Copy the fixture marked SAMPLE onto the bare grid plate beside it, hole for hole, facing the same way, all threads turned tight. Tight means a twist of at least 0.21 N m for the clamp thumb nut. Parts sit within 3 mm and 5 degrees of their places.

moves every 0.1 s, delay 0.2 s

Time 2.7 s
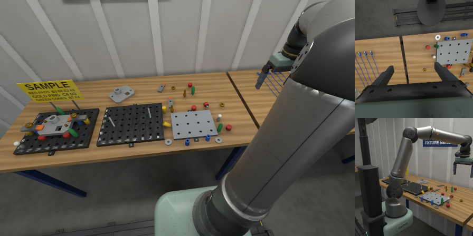C551 R597593361500600500401500488110e551524284

hold
R498493500
R496481501
R482481505500498500500
R462493509500495500460
R448506513500493500460
R445516513500492500462
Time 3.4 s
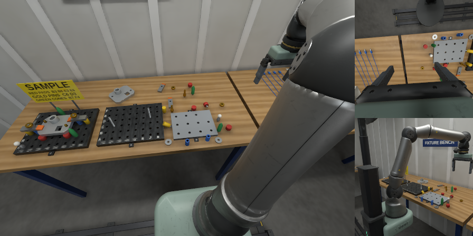C551 R588587364500600500401500485080e548523282

R445522514500492500500
R445523514500493500500
R445523513500493500500
R445523513500493501500
R445523514500493501500
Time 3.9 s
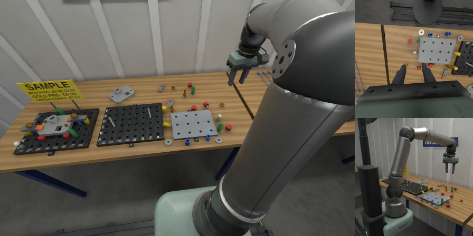C551 R557598371501600500404501471042e543522283

R445523514500493500500
R445523513500492500500
R445523513500492500500
R445522514501493501500
R444523514501493501500
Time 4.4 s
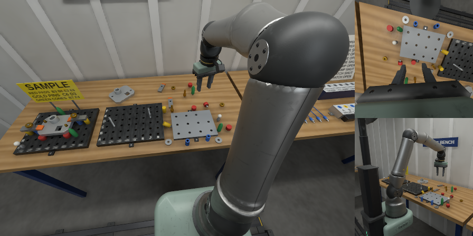C551 R523612379500600499410500456042e538526293

R445523513500493500500
R445523514500493500500
R447526513500492500500
R450531512500492501500
R459540510501494501500
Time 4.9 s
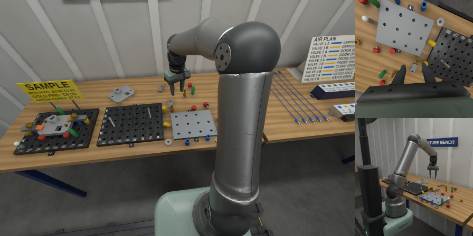C551 R496625386501600499416500445042e529534309

R472548507501497500500
R484545504
R494534502
R499519500
R500508500
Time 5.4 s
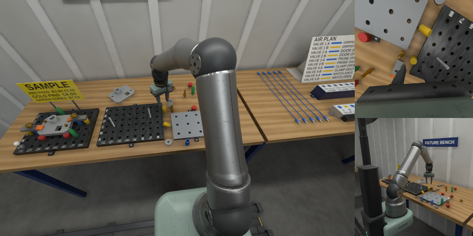C551 R482647390500600500420500440042e521544321

hold
hold
R501501500
R502506500
R502512500
R502518500
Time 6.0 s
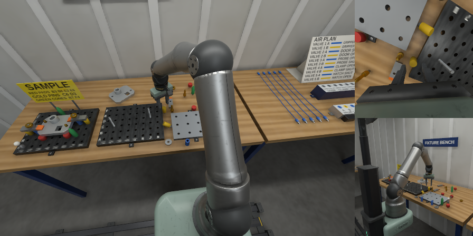C551 R482650390500600500420500440042e521545322

R501522500
R500519500
R500513501500499501500e503506507
R500507500e504504505
R501503500500500500460
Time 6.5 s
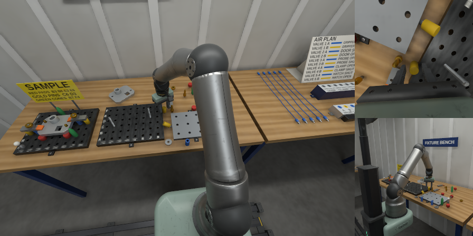C551 R483660390500600500420500440042e521549326

R499500499500500500460
R499500500500500500460
hold
R500498500
R500486500
R500472500
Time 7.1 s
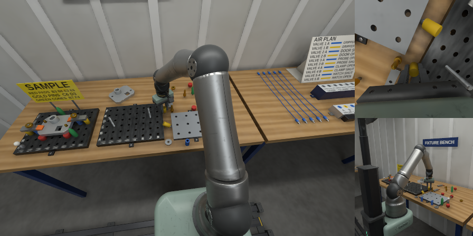C551 R483660390500600500420500440023e521549326

R498455500
R494444498
R481445492500498500500
R465455487500497500500
R451474483500495499500
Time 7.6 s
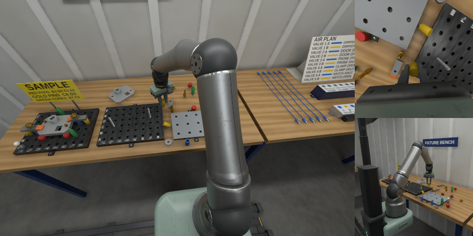C551 R480639389499600500420500440023e522541317

R444489479500494499500
R441497478499494500500
R440498477500494501500
R439499477500494501500
R440499478500495500500
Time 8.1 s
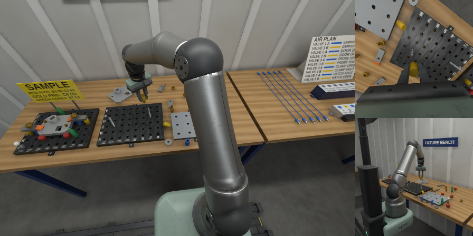C551 R448629377500600500428500431023e508543315

R441500478500495500500
R441502478500494500500
R443511479500494500500
R448523481500494501500
R465539487
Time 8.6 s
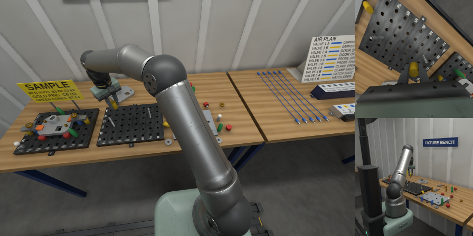C551 R418629366500600499435500424023e488554315

R481550493
R493544498
R499529499
R501515500
R501506501
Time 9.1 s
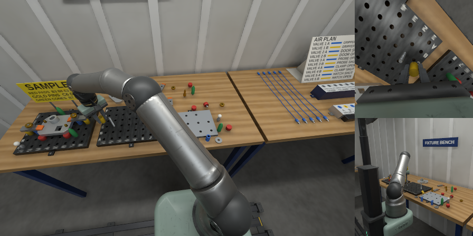C551 R405651361500600499438499422023e479565317

R501502500
R500500500
hold
hold
hold
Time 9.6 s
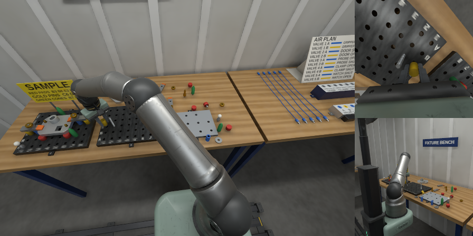C551 R405654361499600499438499422023e479566318

R500504500
R500509500
R500512500
R500512500e500506505
R500507500
hold
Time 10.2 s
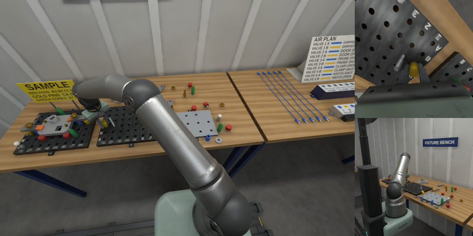C551 R404659361500600499438499422023e478568319

R500500500
hold
R500500500500500500510
R500500500500500500508
hold
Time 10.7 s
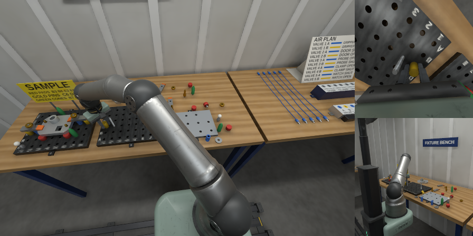C551 R404659361499600499438499422034e478569319

hold
R500498500
R500488500
R501475500
R507459500
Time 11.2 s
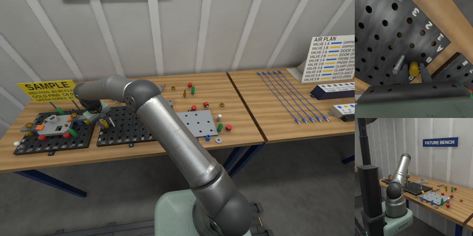C551 R404657361499600499438499422031e479568319

R515450500500499499500
R533458500497494495500
R551474501494488491505
R561490502494487489500
R564499501494488489500
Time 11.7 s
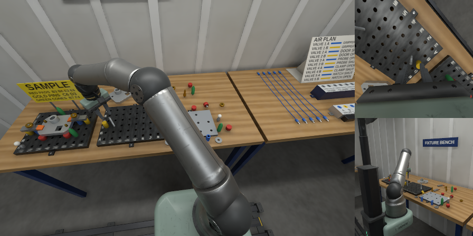C551 R419636361506600496446500416036e489555316

R565504502494488489500
R566504503495487489500
R566504502496487489500
R566504502496488489500
R566504503496488488500
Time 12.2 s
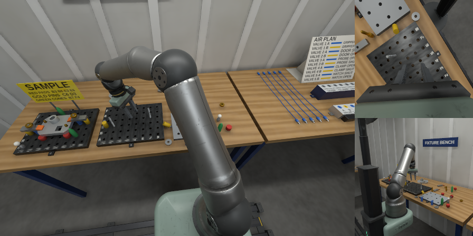C551 R454637362528596491467501405036e503545315

R564507504497488488500
R555519503498490490500e514497503
R544531503498492492500
R526532502499495495500
R509525500
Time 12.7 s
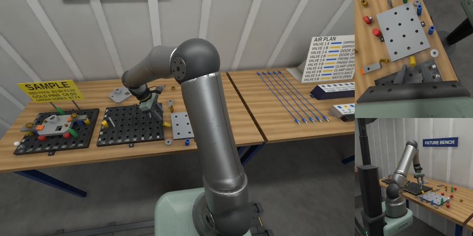C551 R487647364547588494488500401036e512542315

R501514500
R500506500
R500502500
R500501500
hold
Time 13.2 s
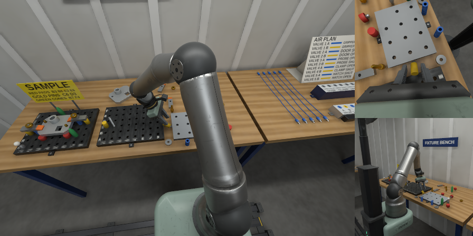C551 R488653364548588494488500401036e511544318

hold
R500510501500497501500
R499519502500495501500
R500522501
R500519500
R500511500
